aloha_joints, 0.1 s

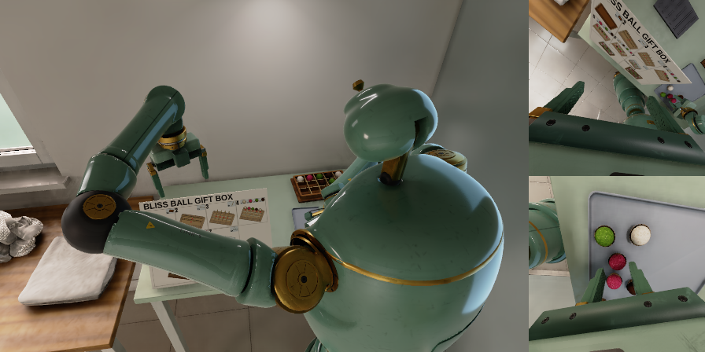R joints 76 39 -112 130 -149 91 -6, 273 -145 61, 0 -1 -100, 98 -21 0, 42. L joints 137 51 -112 101 159 -121 88, 425 277 433, 0 0 -100, 0 -100 0, 110. Torso joints 416. Base. Camera -178 433 891, 66 -44 -61, -58 -81 -3
[2.395, 0.884, -1.953, 1.756, 2.783, -2.107, 1.536, 1.00, 1.333, 0.680, -1.954, 2.272, -2.602, 1.581, -0.113, 0.38, 0.416, 0.000, 0.000, 0.000]

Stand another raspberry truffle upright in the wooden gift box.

[2.395, 0.885, -1.954, 1.756, 2.783, -2.107, 1.536, 1.00, 1.294, 0.672, -1.969, 2.227, -2.628, 1.547, -0.113, 0.38, 0.416, 0.000, 0.000, 0.000]
